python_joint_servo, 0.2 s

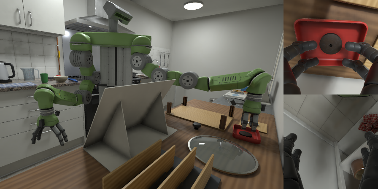R joints 10 -39 69 82 120 148 19, 383 -251 770, 0 0 -100, 0 100 0, 126, tips 18 -74 147, 18 74 147, -18 74 147, -18 -74 147. L joints 62 62 13 29 133 130 39, 374 753 889, 0 0 -100, -85 52 0, 47, tips 18 31 130, 18 -31 131, -18 -31 131, -18 31 130. Torso joints 608. Base. Camera 1047 226 1192, -97 -1 -22, -2 100 4
right.servo_j([0.181, -0.672, 1.204, 1.435, 2.092, 2.585, 0.340])
right.gripper.move(0.126)
right.move_thumb(0.018, -0.074, 0.147)
right.move_index(0.018, 0.074, 0.147)
right.move_middle(-0.018, 0.074, 0.147)
right.move_ring(-0.018, -0.074, 0.147)
left.servo_j([1.085, 1.080, 0.220, 0.512, 2.321, 2.270, 0.684])
left.gripper.move(0.047)
left.move_thumb(0.018, 0.031, 0.130)
left.move_index(0.018, -0.031, 0.131)
left.move_middle(-0.018, -0.031, 0.131)
left.move_ring(-0.018, 0.031, 0.130)
torso.move(0.608)
base.move(0.000, 0.000, 0.000)

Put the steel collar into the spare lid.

left.servo_j([1.078, 1.038, 0.333, 0.533, 2.203, 2.438, 0.775])
left.move_index(0.018, -0.032, 0.131)
left.move_middle(-0.018, -0.032, 0.130)
left.move_ring(-0.018, 0.032, 0.130)
